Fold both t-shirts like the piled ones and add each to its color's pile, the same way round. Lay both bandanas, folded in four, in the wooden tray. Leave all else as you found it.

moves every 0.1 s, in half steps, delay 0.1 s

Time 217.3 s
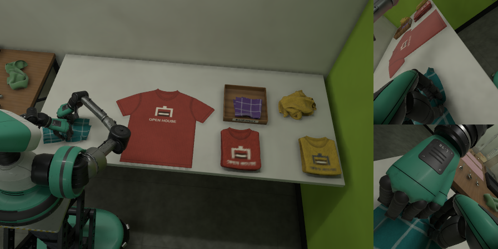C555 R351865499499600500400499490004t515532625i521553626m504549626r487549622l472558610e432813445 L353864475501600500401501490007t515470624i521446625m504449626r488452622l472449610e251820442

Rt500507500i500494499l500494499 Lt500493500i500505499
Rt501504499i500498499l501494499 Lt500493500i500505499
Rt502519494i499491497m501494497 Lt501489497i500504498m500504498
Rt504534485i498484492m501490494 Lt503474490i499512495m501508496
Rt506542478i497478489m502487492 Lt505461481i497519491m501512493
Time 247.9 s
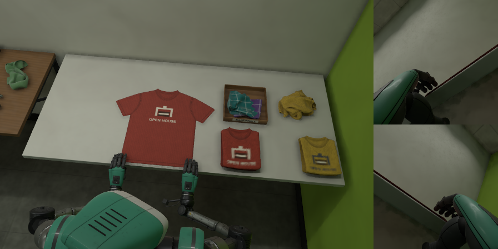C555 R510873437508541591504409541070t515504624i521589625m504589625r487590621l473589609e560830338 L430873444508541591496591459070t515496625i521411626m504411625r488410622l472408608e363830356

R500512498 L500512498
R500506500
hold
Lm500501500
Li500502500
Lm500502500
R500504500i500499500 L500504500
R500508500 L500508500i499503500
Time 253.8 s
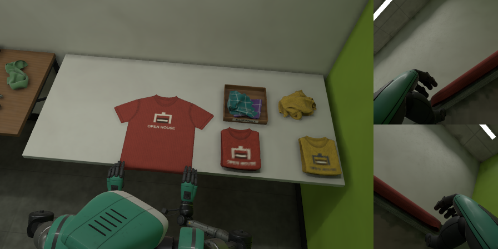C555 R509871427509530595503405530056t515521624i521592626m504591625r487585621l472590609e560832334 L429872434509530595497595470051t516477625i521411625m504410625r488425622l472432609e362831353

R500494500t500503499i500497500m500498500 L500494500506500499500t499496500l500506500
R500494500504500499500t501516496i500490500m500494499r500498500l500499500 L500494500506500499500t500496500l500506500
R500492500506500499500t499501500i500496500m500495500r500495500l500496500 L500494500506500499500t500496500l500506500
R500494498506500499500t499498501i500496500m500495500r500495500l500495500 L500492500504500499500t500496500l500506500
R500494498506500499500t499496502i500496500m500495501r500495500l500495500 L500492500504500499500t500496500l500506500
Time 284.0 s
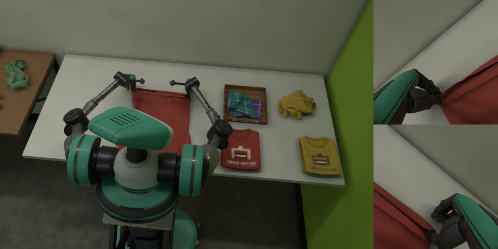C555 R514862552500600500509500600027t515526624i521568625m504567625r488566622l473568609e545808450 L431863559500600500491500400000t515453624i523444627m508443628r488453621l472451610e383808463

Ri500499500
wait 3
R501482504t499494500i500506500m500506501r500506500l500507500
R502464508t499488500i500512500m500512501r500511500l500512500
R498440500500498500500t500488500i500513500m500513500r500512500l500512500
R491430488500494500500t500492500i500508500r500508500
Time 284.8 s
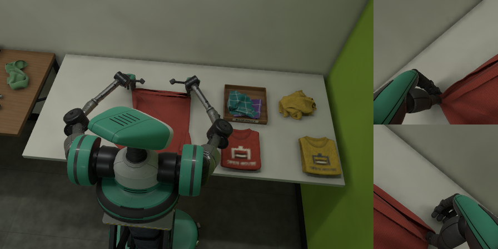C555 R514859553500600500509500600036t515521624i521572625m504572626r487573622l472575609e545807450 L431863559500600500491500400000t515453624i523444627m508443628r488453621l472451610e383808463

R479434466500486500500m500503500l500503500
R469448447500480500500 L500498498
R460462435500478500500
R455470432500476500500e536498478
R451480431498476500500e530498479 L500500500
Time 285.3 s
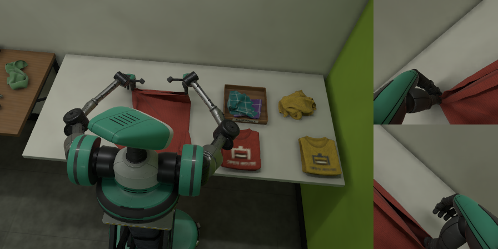C555 R508845544500600501497499600052t515514624i521580625m504580625r487581622l472583609e553805447 L431863559500600500491500400000t515453624i523444627m508443628r488453621l472451610e383808463

R449484433498478500500
R445494434498480500500
R441498435498482500500
R438502437498484500500
R436502440500486500500
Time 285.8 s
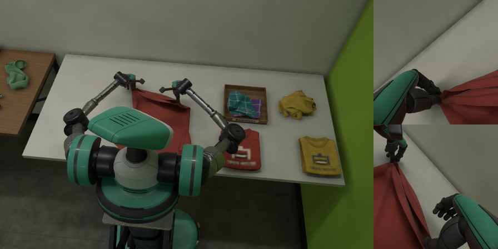C555 R494842526500600501479499598052t515514624i521580625m504580625r487581622l472583609e558806443 L431863559500600500491500400000t515453624i523444627m508443628r488453621l472451610e383808463

R435502442500486500500
R433502443498486500500
R433500444498486498500
R432502447500486500500e480504512
R432502447500488500500
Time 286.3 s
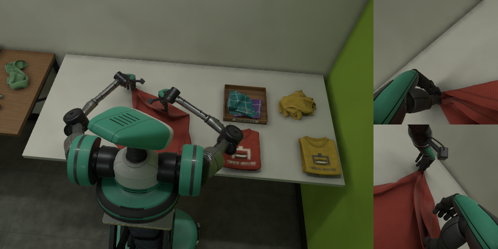C555 R478842512500600500467500594052t515514624i521580625m504580625r487581622l472583609e556809443 L431863559500600500491500400000t515453624i523444627m508443628r488453621l472451610e383808463

R430502449500488500500
R428502450500488500500
R428504450500490500500
R428504450500490500500
R428504450498490500500
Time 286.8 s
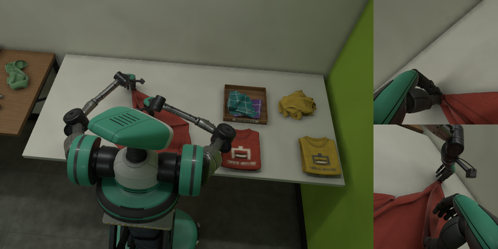C555 R460843499500600501457499590052t515514624i521580625m504580625r487581622l472583609e548811447 L431863559500600500491500400000t515453624i523444627m508443628r488453621l472451610e383808463

R428504450498490500500
R428506450500492500500e450506517
R429512452500492500500e450506515
R431520453500494500500
R436534458500494500500t500499500
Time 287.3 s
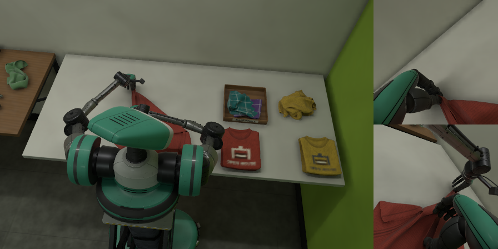C555 R442845486500600500450500587052t515514624i521580625m504580625r487581622l472583609e536814451 L431863559500600500491500400000t515453624i523444627m508443628r488453621l472451610e383808463

R438544460500494500500
R446546466
R455542471502496502500
R467534478t501497501
R476524485t502496501
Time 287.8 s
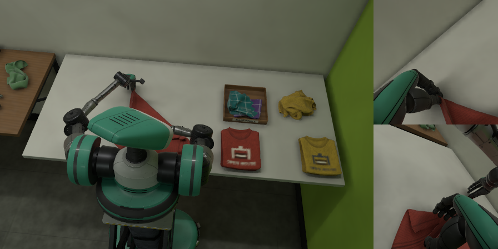C555 R427855477500600500447500584050t514516624i521580625m504580625r487581622l472583609e524819450 L431863559500600500491500400000t515453624i523444627m508443628r488453621l472451610e383808463

R488512490
Rt503495500
Rt503494500
Rt504494500
Rt504493500
R502496500t503500500i500497500m500497500r500497500l500497500
R505488505t501506500i500492500m500491500r500491500l500492500
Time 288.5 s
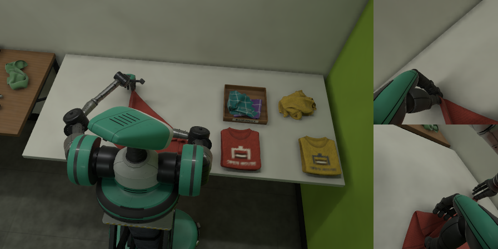C555 R424858475500600501446499584051t514515624i521580625m504580625r487581622l472583609e522821450 L431863559500600500491500400000t515453624i523444627m508443628r488453621l472451610e383808463

R513476512498502500500t501500500i500499500m500499500r500494500l500494500
R523462520t501510499i500494499m500497499r500494500l500494500
R530452528498504498500t501500500i500497500m500497500l500498500e521474514
R538452533500506498500t501502500i500495500m500495500r500497500l500496500
R540454537500506500500i500497500m500495500
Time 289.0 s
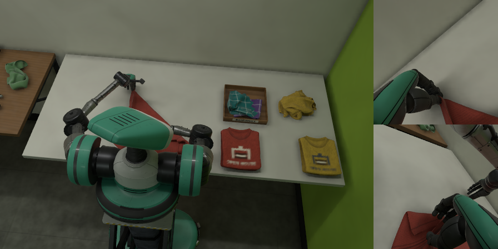C555 R428852479500600500447500585034t515525624i521573625m504574625r487572622l472574609e525818451 L431863559500600500491500400000t515453624i523444627m508443628r488453621l472451610e383808463

R545462538500506500500t501512498i500494499m500498499r500497500l500496500
R549466539500508500500t500500501i500499500m500499500r500499500l500499500
R551470536500508500500t500505499i500497499m500498499l500501500
R552470536500510500500t499495501i500502501m500499501
R552474536500510500500
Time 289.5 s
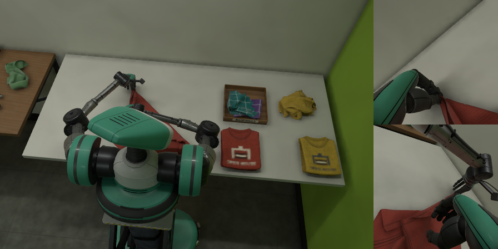C555 R439842488500600500453500588027t515527624i521568625m504570625r487569622l472571609e533813452 L431863559500600500491500400000t515453624i523444627m508443628r488453621l472451610e383808463

R554476536500510500500
R554478536500510500500
R557478537500510500500e534482495
R557482537500512500500e534482495
R555484538500512500500 Le496494501
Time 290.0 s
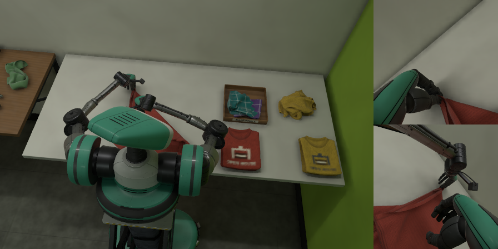C555 R453836497500600500461500592030t515524624i521570626m504569626r487569622l472572609e541810451 L431863559500600500491500400000t515453624i523444627m508443628r488453621l472451610e383808463

R555488538498510500500
R555490540500510500500
R556494541500512500500
R556498541500512500500
R556500541500510500500
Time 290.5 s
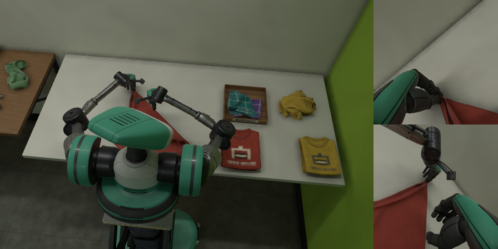C555 R467833507499600500470500595030t515524624i521570626m504569626r487569622l472572609e549808449 L431863559500600500491500400000t515453624i523444627m508443628r488453621l472451610e383807463

R554502542502510500500
R554506542502510500500
R553508540502510500500
R554510542504510501500
R554512542504512501500
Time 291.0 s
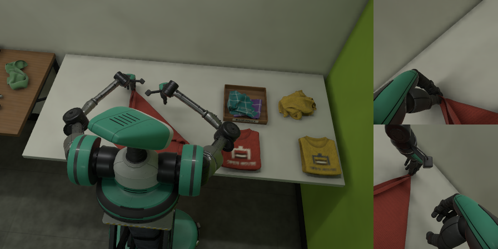C555 R481834518500600501479499598030t515524624i521570626m504569626r487569622l472572609e554807446 L431863559500600500491500400000t515453624i523444627m508443628r488453621l472451610e383807463

R554514542504512501500e514494491
R552514542504510499500
R550514543506510499500
R548518543504510501500
R546520545504512501500
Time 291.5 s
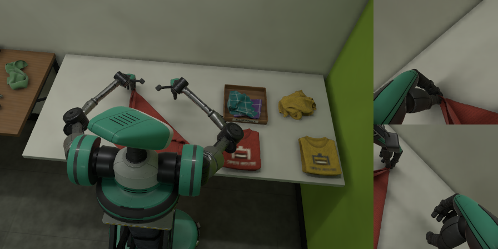C555 R494838529500600504488496599030t515524624i521570626m504569626r487569622l472572609e557806444 L431863559500600500491500400000t515453624i523444627m508443628r488453621l472451610e383807463

R545522548504512501500
R542524546504512499500
R538528547504510499500
R534534546504510499500
R532538544504510499500
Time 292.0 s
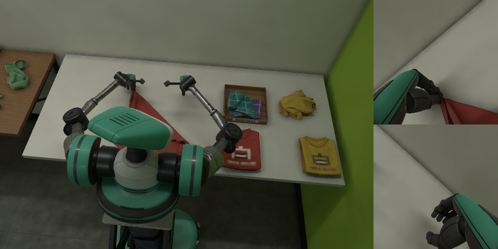C555 R506844541500600507497493600030t515524624i521570626m504569626r487569622l472572609e555807445 L431863559500600500491500400000t515453624i523444627m508443628r488453621l472451610e383807463

R529544543504512499500
R527546539504510501500
R522544536504508501500
R519538531502508500500
R511530524502506500500
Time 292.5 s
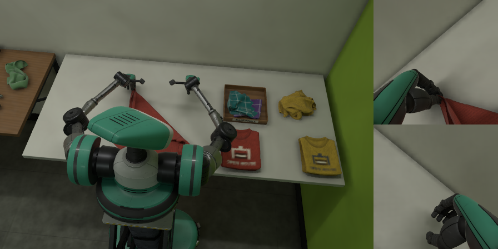C555 R513855552500600509506491599030t515524624i521570626m504569626r487569622l472572609e549810447 L431863559500600500491500400000t515452624i523444627m508443628r488453621l472451610e383807463

R508520517502504500500
R504510507
hold
hold
R492490489t500498500i500502500m500503500r500503500l500502500
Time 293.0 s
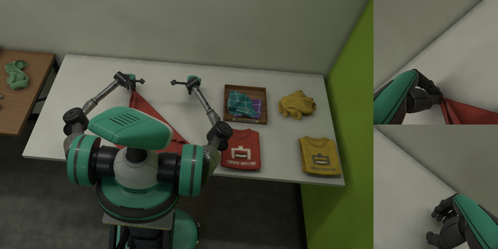C555 R515859556501599510509490599030t515524624i521570626m504569626r487569622l472572609e545810449 L431863559500600500491500400000t515452624i523444627m508443628r488453621l472451610e383807463

R483478479500496500500t500492500i500507500m500508500r500508500l500508500e521494494
R475462466500492500500t500490500i500509500m500510500r500510500l500509500
R469452458500490500500
R459452449500490500500
R454458446500490500500
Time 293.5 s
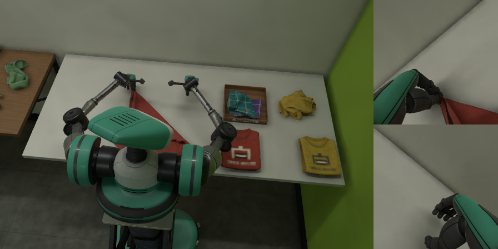C555 R510853550500599511505489599048t514515624i521578626m504579626r487579622l472581609e551809447 L431863559500600500491500400000t515452624i523444627m508443628r488453621l472451610e383807463

R450472445500490500500
R445484444498492500500
R441494445498492500500
R441496445500492500500
R440498447500492500500e498504498
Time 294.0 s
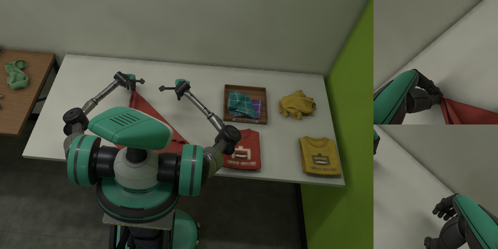C555 R497847536499599511497489599050t515514624i521579626m504580626r487580622l472581609e554811443 L431863559500600500491500400000t515453624i523444627m508443628r488453621l472451610e383807463

R438496450500494500500
R436496450500494500500
R434498450498494500500
R434500450498494500500
R435500452500494500500
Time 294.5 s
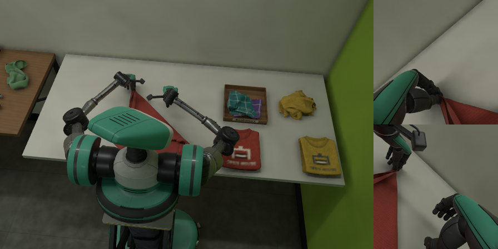C555 R481846523499599511491489599050t515514624i521579626m504580626r487580622l472581609e552813444 L431863559500600500491500400000t515453624i523444627m508443628r488453621l472451610e383807463

R435498452502494500500
R435498452500494498500
R432498451
R435498452500496500500e464506514
R434500450e464506514
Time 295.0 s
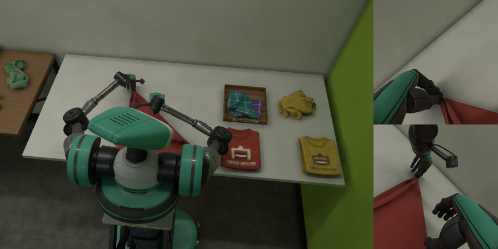C555 R465846511499599511487488598050t515514624i521579626m504580626r487580622l472581609e545816446 L431863559500600500491500400000t515453624i523444627m508443628r488453621l472451610e383807463

R437500452500496500500
R434500450500496500500
R436498450
R436500446500498500500
R440500445
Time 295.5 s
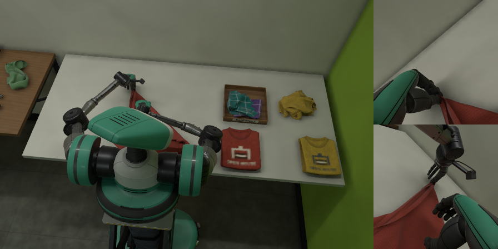C555 R448846499498599512484488598050t515514624i521579626m504580626r487580622l472581609e534818449 L431863559500600500491500400000t515453624i523444627m508443628r488453621l472451610e383807463

R441510445
R446520448
R451536451e460514496
R460548457
R474554473
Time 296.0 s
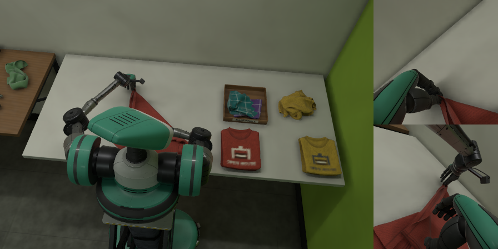C555 R434850485498599512483488598050t515514624i521579626m504580626r487580622l472581609e522822449 L431863559500600500491500400000t515453624i523444627m508443628r488453621l472451610e383807463

R487556486
R497546495
R500534498
R500518500
hold
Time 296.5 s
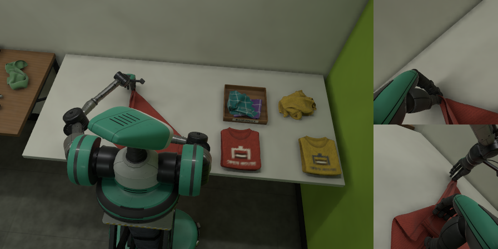C555 R430862481498599512483488598050t515514624i521579626m504580626r487580622l472581609e520826446 L431863559500600500491500400000t515453624i523444627m508443628r488453621l472451610e383807463

hold
hold
hold
hold
hold
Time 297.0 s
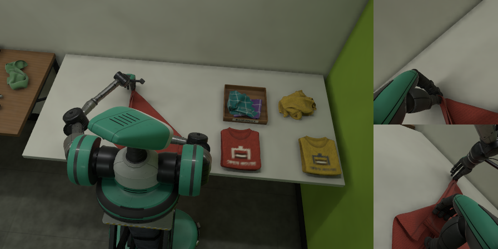C555 R430863481498599512483488598050t515514624i521579626m504579626r487580622l472581609e520827445 L431863559500600500491500400000t515453624i523444627m508443628r488453621l472451610e383807463

Rt500506500i500495500m500495500r500495500l500496500
Rm500494500l500495500
Ri500494500m500494500r500494500l500495500
Rt500504500i500493500m500494500r500494500l500495500
Rt500504500i500494500m500494500r500494500l500495500
Rt500504500i500493500m500494500r500494500l500495500
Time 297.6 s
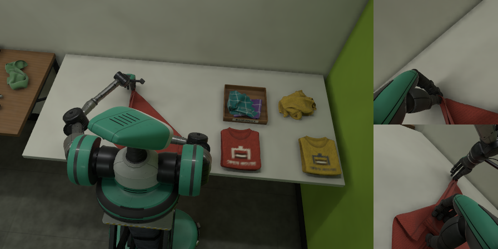C555 R430863481498599512483488598035t515521624i521571626m504571626r487572622l472574609e520827445 L431863559500600500491500400000t515453624i523444627m508443628r488453621l472451610e383807463

Rt500504500i500493500m500494500r500494500l500495500
Rt500504500i500493500m500494500r500494500l500495500
Rt500504500i500493499m500494499r500494500l501495500
Rt500505500i500493499m500494499r500494500l501494500
Rt500505500i500494500m500494500r500494500l500495500
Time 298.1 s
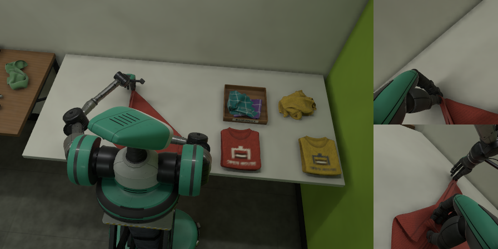C555 R430863481498599512483488598019t515527624i521560625m504562625r487562622l472566609e520827445 L431863559500600500491500400000t515453624i523444627m508443628r488453621l472451610e383807463

Rt500505500i500495500r500494499l500495500
Rt500505500i500495500m500495500r500494499l500495500
Rt500505500i500494500m500494500r500494500l500495500
Rt500505500i500494500m500494500r500495500l500495500
Rt500505500i500493499m500494500r500495500l500495500
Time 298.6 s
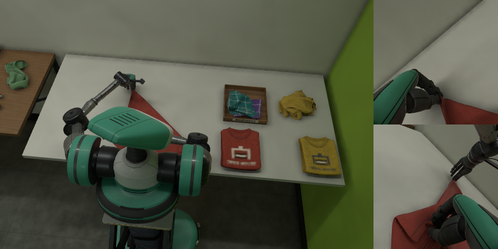C555 R430863481498599512483488598004t515535625i521553626m504553626r487553622l472558609e520827445 L431863559500600500491500400000t515453624i523444627m508443628r488453621l472451610e383807463

Rt500506500m500494500r500495500l500495500
Rt500507499m500495499l500494500
Rt501508498i499495498l500495500
Rt502525491i498487495m501492496
Rt505538481i497480490m501488493
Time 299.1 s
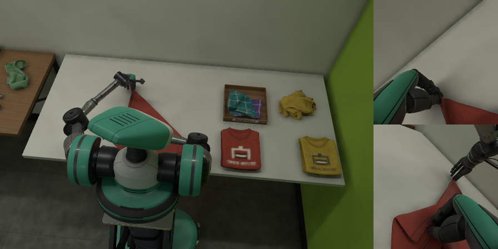C555 R430863481498599512483488598000t515535626i522549625m504549627r487547622l472550610e520827445 L431863559500600500491500400000t515453624i523444627m508443628r488453621l472451610e383807463

Rt506544476i496477488m501486492
hold
hold
hold
hold
R502486502
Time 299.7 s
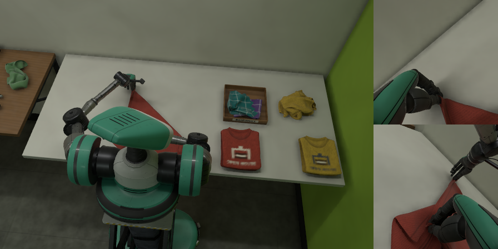C555 R430863481498599512483488598000t515538625i522549625m505549627r487547622l472549609e520827445 L431863559500600500491500400000t515453624i523444627m508443628r488453621l472451610e383807463

R505470503498498498500
R509452506498496498500e507478515
R512442510496494499500e510474518
R519438514494494499500m500486492e516474517
R524442517494494499500e519478514
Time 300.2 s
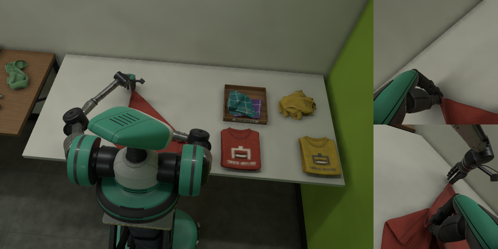C555 R432853483498600509480490598000t516539625i522549625m505549627r487547622l472549609e522823448 L431863559500600500491500400000t515453624i523444627m508443628r488453621l472451610e383807463

R529444522496494499500e523476512
R534450528496492499500e527476511
R537452531494492499500
R541458532494494499500
R541460532496494499500
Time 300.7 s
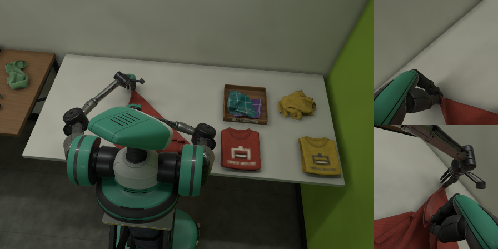C555 R441840489499600505474495597000t516539625i522549625m504548626r487547622l472549609e528817451 L431863559500600500491500400000t515453624i523444627m508443628r488453621l472451610e383807463

R544462534496494499500
R544464536498494498500
R547468537498494500500
R547474537498494500500
R549476539498494498500
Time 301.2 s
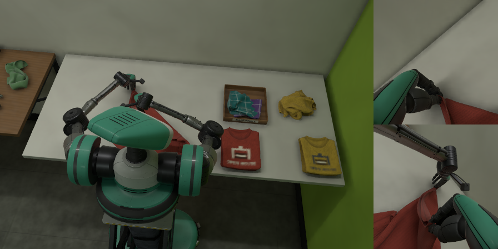C555 R452831498499600502469498595000t516539625i522549625m504548626r487547622l472549609e536813451 L431863559500600500491500400000t515453624i523444627m508443628r488453621l472451610e383807463

R549478541498496498500
R549482541498498500500
R551490540498498500500e531484493
R551494540
R552500542
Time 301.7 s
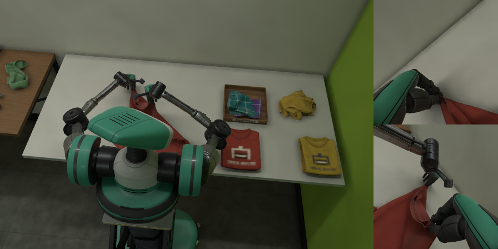C555 R465827509500600500466500594000t516539625i522549625m504548626r487547622l472549609e543809450 L431863559500600500491500400000t515453624i523444627m508443628r488453621l472451610e383807463

R552504542t505541477
R551506540
R551510540
R551512540
R551514540
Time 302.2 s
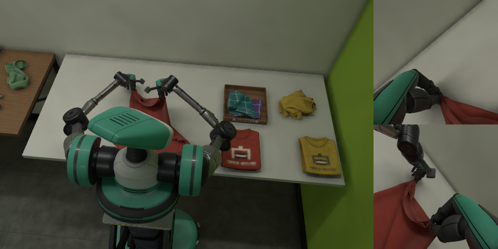C555 R478829519500600500466500594000t516539625i522549625m504548626r487547622l472549609e549808448 L431863559500600500491500400000t515453624i523444627m508443628r488453621l472451610e383807463

R549516541
R549518539
R549520539
R547520539
R547522539
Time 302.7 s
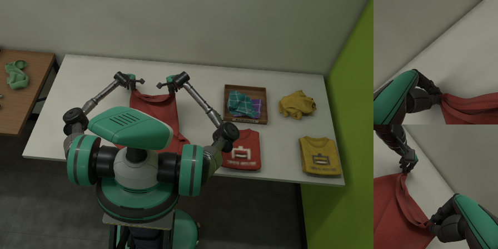C555 R491833530500600500466501594000t516539625i522549625m504548626r487547622l472549609e552808446 L431863559500600500491500400000t515453624i523444627m508443628r488453621l472451610e383807463

R545524540502500502500
R545528540
R543530540500502500500
R541534538500506500500
R536538535500508500500
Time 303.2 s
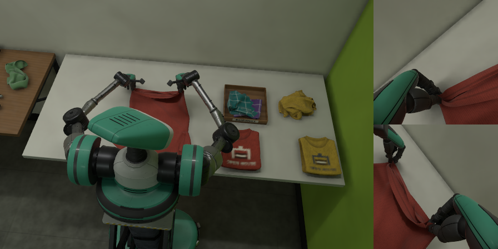C555 R502840540500600500467500594000t516539625i522549625m504548626r487547622l472549609e552808446 L431863559500600500491500400000t515453624i523444627m508443628r488453621l472451610e383807463

R534546534502508500500
R531548532502508500500
R528552529502508500500
R526552525500506500500e487504507
R521552520500504500500
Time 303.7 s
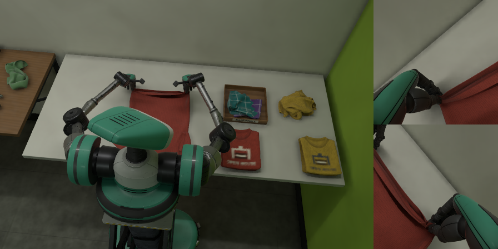C555 R510852548500600500473500596000t516539625i522549625m504548626r487547622l472549609e549810447 L431863559500600500491500400000t515453624i523444627m508443628r488453621l472451610e383807463

R513546516
R508536511
R506526507
hold
R500504500
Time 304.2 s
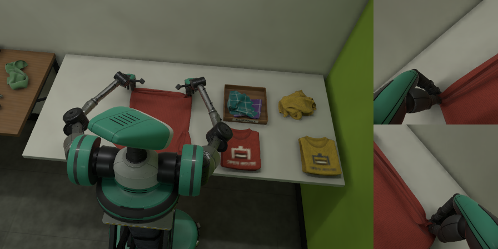C555 R513862552500600500474500597000t516539625i522549625m504548626r487547622l472549609e545811448 L431863559500600500491500400000t515453624i523444627m508443628r488453621l472451610e383807463

hold
hold
Rm501488493
Rt503529486i498486494m501496496r500505501l499505501
Rt500505496i499505499m499512500r500511500l498514501
Rt499487500i500516501m499518500r499520500l500520500
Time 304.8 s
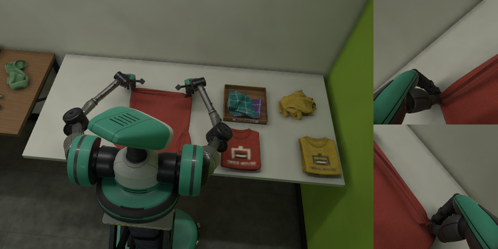C555 R513862552500600500474500597000t515540624i519551626m505549626r487550622l471552610e545812448 L431863559500600500491500400000t515453624i523444627m508443628r488453621l472451610e383807463

Rt500483500i503518499m500515499r500515500
Rt500482501i502517499m500513499r501509499l501507499
Rt500493500i501507499m500506499r501505500l501504499
Ri500501500m500503500r500503500
hold
